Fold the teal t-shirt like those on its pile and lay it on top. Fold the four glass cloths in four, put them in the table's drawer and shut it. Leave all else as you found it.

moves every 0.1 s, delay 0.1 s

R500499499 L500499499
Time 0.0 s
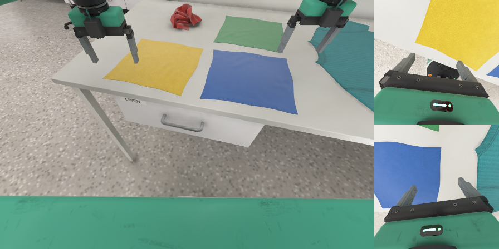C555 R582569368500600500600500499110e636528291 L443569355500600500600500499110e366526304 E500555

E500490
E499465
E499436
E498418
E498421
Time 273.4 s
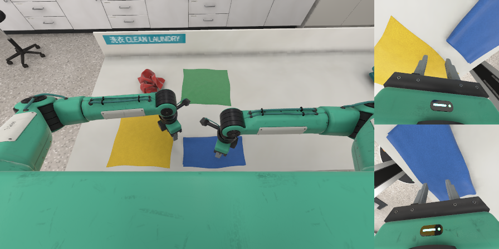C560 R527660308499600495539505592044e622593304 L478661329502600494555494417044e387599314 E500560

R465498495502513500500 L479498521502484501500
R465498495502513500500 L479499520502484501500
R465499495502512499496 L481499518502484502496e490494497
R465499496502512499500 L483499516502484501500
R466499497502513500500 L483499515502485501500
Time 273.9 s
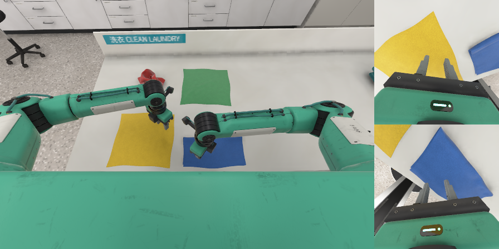C560 R508660306500600498560501580040e603603312 L467660341501600498578498438040e380596310 E500560

R467500497501515500500e466513507 L483500513501488501500
R467500496500516500500e466512506 L484500512500490500500
R466500496500516500500 L484500513500490500500
R465501497501516500500 L484500513500490500500
R465502497501517500500 L484501513500490501500
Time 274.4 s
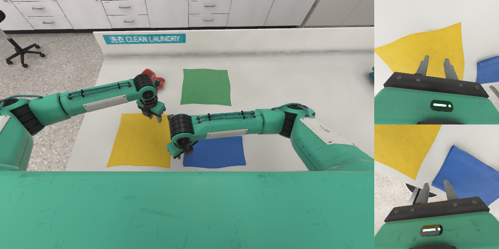C561 R489660304501600499581500559040e583611315 L457660349501600499590499457040e375595307 E500560

R465502496500517500500 L484502512501490501500
R465502496500516500500 L485502511501491500500
R464502497501516501500 L486502510500490500500
R465503497501516501500 L488502509500490500500
R465504497500516500500e465507494 L489503508500490500500
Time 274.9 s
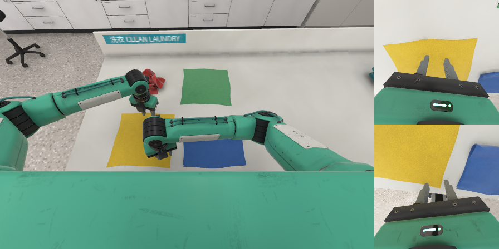C561 R469661303501600499595500530040e562619313 L449662356500600499597499475040e372595305 E500560

R465504497500517500500e465505493 L491504507500490500500
R465505498501516500500 L493505505500491501500
R465507498501515501500 L496506503501491501500
R468508498501513501500 L499507501501492500500
R475510498501507501500 L500509500
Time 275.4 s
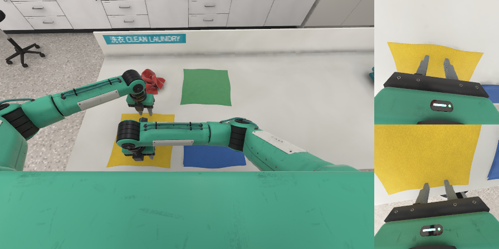C561 R449665302501600499600499499040e543623308 L444665359500600499600500493040e371596303 E500560

R483512498500502501500 L501510499500499500500
R492508499 L501506499
L501501499
hold
hold
